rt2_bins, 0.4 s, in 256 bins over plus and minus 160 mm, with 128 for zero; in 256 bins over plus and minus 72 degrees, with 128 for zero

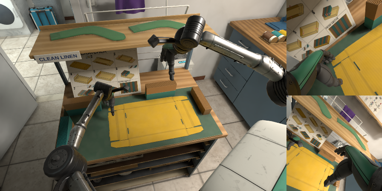R 542 0 1244, 0 0 -100, 100 0 0, 96, tips 15 -12 123, 21 106 124, 4 106 125, -13 107 122, -28 104 102. L 636 252 924, -24 -1 -97, -97 -1 24, 72, tips 15 -3 124, 21 -90 126, 4 -90 125, -12 -91 122, -28 -95 107. Base. Camera 59 193 1643, 66 -13 -74, -19 -98 1

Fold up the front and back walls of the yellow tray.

0 128 128 128 128 128 128 0 128 128 128 128 128 128 128 128 128 128 128 128 128 128 128 128 128 128 128 128 128 156 128 117 128 128 140 128 128 139 128 128 139 128 128 141 130 128 128 128
